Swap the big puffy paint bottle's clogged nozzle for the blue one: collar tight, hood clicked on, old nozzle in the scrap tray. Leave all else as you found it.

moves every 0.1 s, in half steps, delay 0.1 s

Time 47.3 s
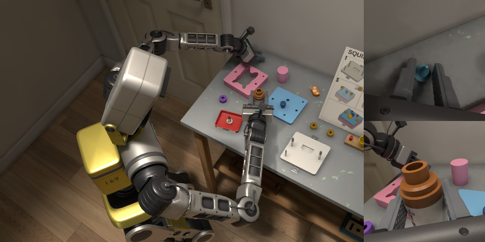C556 R527828493516510598599500484043e500817369 L537849557568571520529500404024e431791537

L498498500500500500477
hold
L500500500
hold
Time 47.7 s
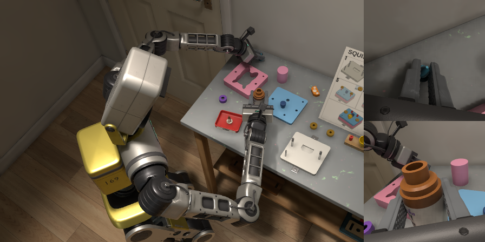C556 R527828493516510598599500484043e500817369 L537849557568571520529500404012e430790537

hold
hold
L500462498500504500500
L500426490500510500500e485464516
Re500502500 L496416467500514500500e480460519
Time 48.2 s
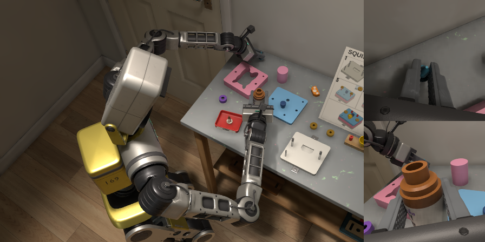C556 R527828493516510598599500484043e500817369 L537844557568571519527500404012e430789538

L492432442500514500500e479468515
L489440421500514500500
L487444409498514500500
L486446402498514500500
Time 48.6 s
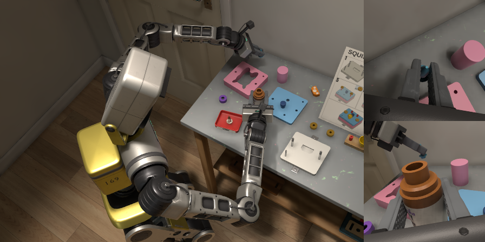C556 R527828493516510598599500484043e500817369 L535829544570571512517501401012e425782541

L487448400500514500500
L487448400500514500500
L489446401500514500500
L487448400500516502500
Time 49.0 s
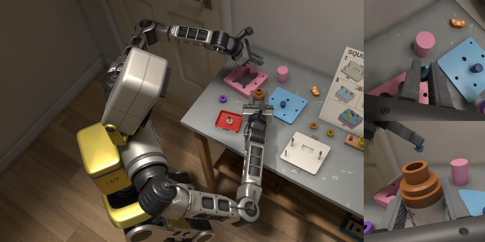C556 R527828493516510598599500484043e500817369 L532818523571570505507500400012e424779542

L487450400500516500500e519478495
L487454400498514500500
L486462402500514500500
L488478407500512502500
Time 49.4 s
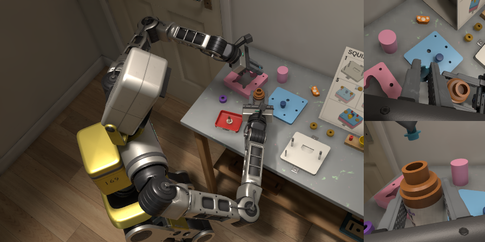C556 R527828493516510598599500484043e500817369 L529807501571570497496500400012e428775541

L488496417500510500500
L491516446500508500500
L496530475
L499524492498502500500
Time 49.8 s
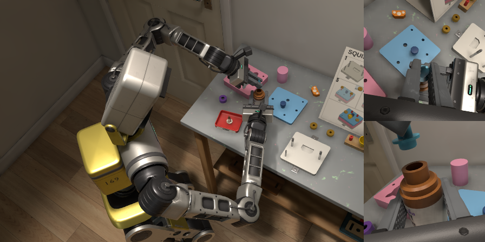C556 R527828493516510598599500484043e500817369 L527808487570571493489501401012e434775538

hold
hold
hold
L500504500
L500510500
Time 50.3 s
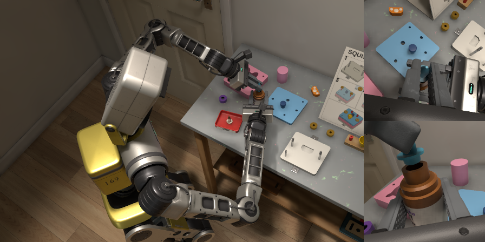C556 R527828493516510598599500484043e500817369 L527810486570571492489500401012e434777538

L500512500
L500512500
L500510500
L500506500500500500518
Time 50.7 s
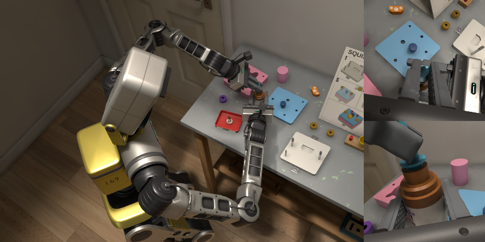C556 R527828493516510598599500484043e500817369 L527813486570571492489500401012e434778538

hold
hold
hold
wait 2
L477476504500498502500
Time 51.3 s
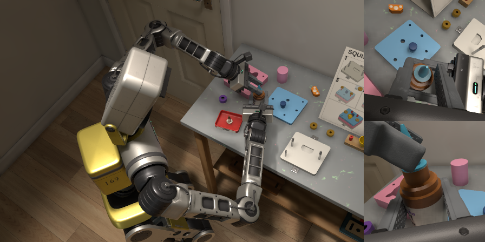C556 R527828493516510598599500484043e500817369 L527813486570571492489500401030e434778538

L456456509497494506504e471468517
L447472515487486514500e469474515
L450508522479474525505
L452540528474462534500
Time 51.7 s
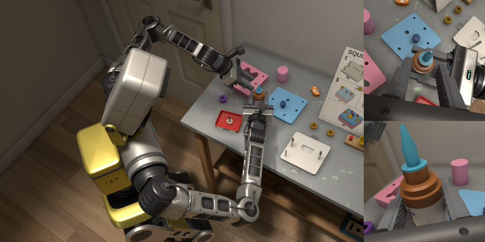C556 R527828493516510598599500484043e500817369 L517809489564577493500491400038e428774541

L454554531473454538504
L454560533473450538500
L452560532477450539504
L452558532481448539500
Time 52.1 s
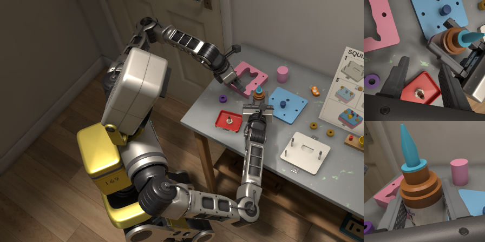C556 R527828493516510598599500484043e500817369 L508819495545589495534478409046e427776541

L452558532485446540505
L452558532487444538500
L450558530492444537504e502506498
L450556532495442538500
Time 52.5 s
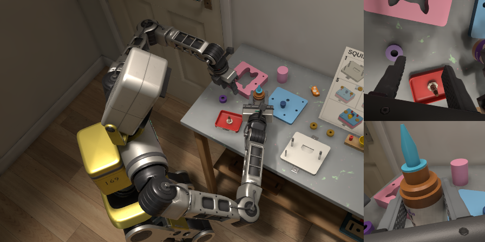C556 R527828493516510598599500484043e500817369 L498832502520598498572484433055e426779541

L456550531500446535500
L472532520500466522500
hold
hold
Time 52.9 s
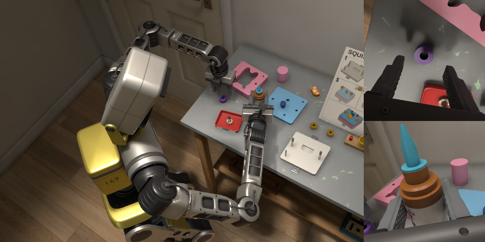C556 R527828493516510598599500484043e500817369 L490840507500600500591500459055e427781541

hold
L500534498500500500493
L500566498
L498568500
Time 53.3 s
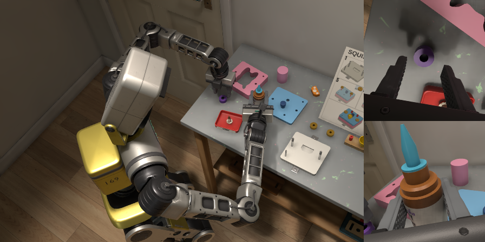C556 R527828493516510598599500484043e500817369 L490845507499600500591500459048e427782541

L500544500
L500522500
hold
hold
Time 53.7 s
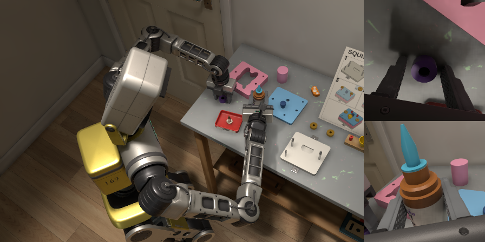C556 R527828493516510598599500484043e500817369 L490853507500600500591500459048e428786540

L500498500500500500473
hold
L500500500
hold
hold
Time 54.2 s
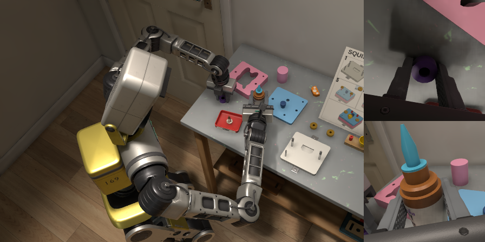C556 R527828493516510598599500484043e500817369 L490853507500600500591500459032e428786540

hold
L500460500500484500500
L502420498500466500500
L514402492500458500500
L525408484500458500500
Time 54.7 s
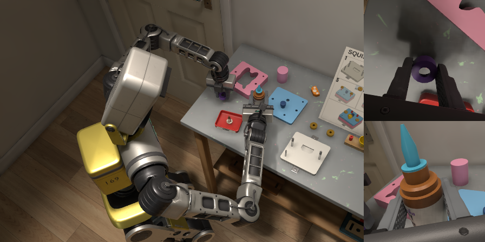C556 R527828493516510598599500484043e500817369 L491845507500600500595500470032e427783540

L541412477502456500500
L549414472500456500500e559462476
L554416469500456500500
L552416468500456500500
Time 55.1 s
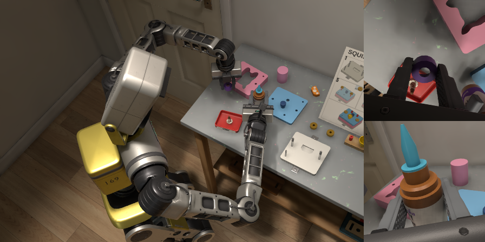C556 R527828493516510598599500484043e500817369 L498826502500600500600500502032e436776538

L554416467500456500500
L556420467500456500500
L559436464500456500500
L563458462500460500500e556462445
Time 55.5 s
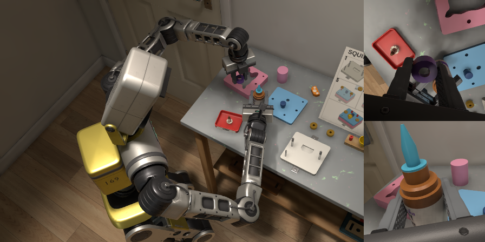C556 R527828493516510598599500484043e500817369 L510808495500600500594500534032e448768529

L563484462500464498500e550468446
L558506467500470498500e541482450
L538532480500482498500
L518548491500492498500
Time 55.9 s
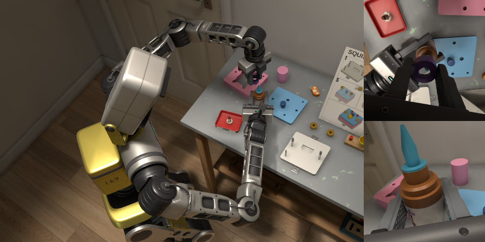C556 R527828493516510598599500484043e500817369 L523803488499600500581501558032e459762518

L504552499
L500544500
L500524500
hold
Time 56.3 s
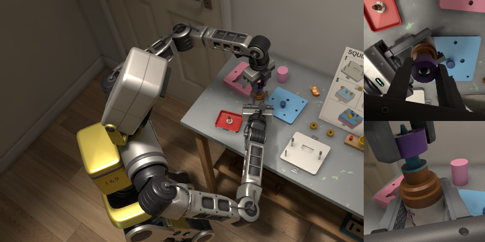C556 R527828493516510598599500484043e500817369 L525813486500600500579500561032e460766517

L500500500
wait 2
L500506500
L500512500
L498514500
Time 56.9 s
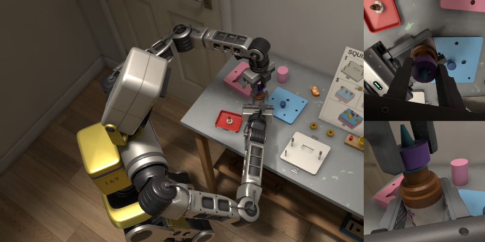C556 R527828493516510598599500484043e500817369 L525815486500600500579500561032e460767517

L498514500500508500500
L500510500500546500500
L500504500500588502500
L500502500500608502500
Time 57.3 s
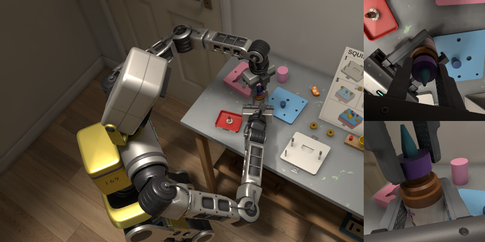C556 R527828493516511598599500484043e500817369 L525817486500600500591500542032e460768517

L498502500500612500500
L498502500500614500500
L500502500500614500500
L500502500502614500500
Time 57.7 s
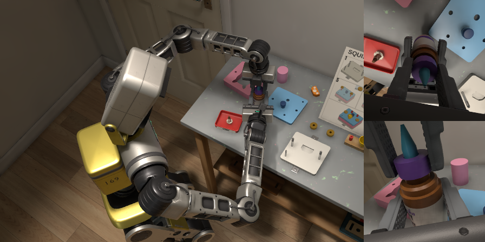C556 R527828493516510598599500484043e500817369 L525817486500600500592500461032e460769517

L500502500502614500500
L500502500500614500500
L500504502500614500500
L500504502500614500500
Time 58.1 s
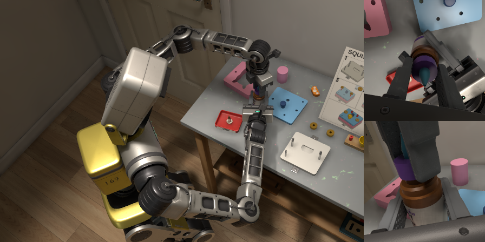C556 R527828493516510598599500484043e500817369 L525817486500600500533500406032e460769517

L500502500502612500500
L500502500502612500500
L500502500500614500500
L500504500500614500500
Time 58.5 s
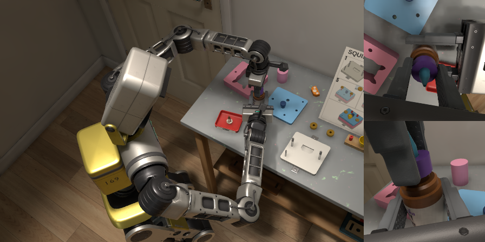C556 R527828493516510598599500484043e500817369 L525817486500600500444500417032e460769517

L500504500500614498500
L500504500500614498500
L500502500500614500500
L500502500500614500500
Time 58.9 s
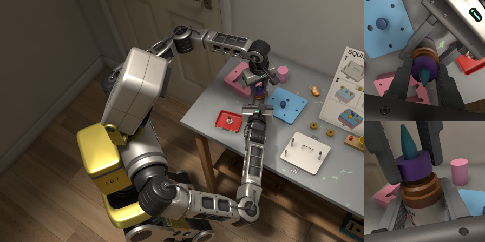C556 R527828493516510598599500484043e500817369 L525817486500600500403500476032e460769517

L500502500500606500500
L500504500500566500500
L500504500500526500500
hold
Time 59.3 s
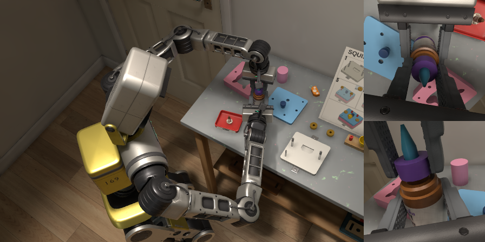C556 R527828493516510598599500484043e500817369 L525817486500600500407500536032e460769517

L500502500
L500502500500498498512
hold
hold
